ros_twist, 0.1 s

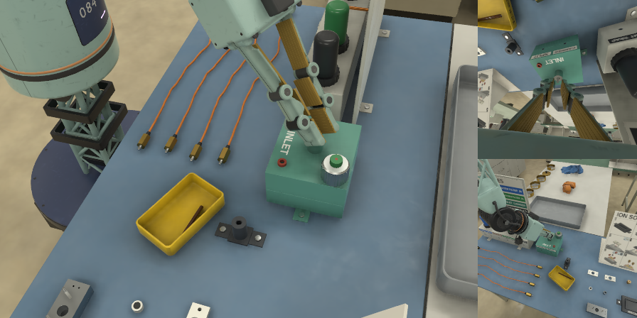R 706 -306 125, 55 -26 -80, 42 91 -1, 21. Camera 785 -800 646, -25 59 -76, 95 30 -7

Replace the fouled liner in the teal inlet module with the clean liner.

twist: {linear: {x: -0.010, y: -0.005, z: 0.060}, angular: {x: 0.00, y: 0.00, z: 0.00}}
gripper: {position: 0.021}
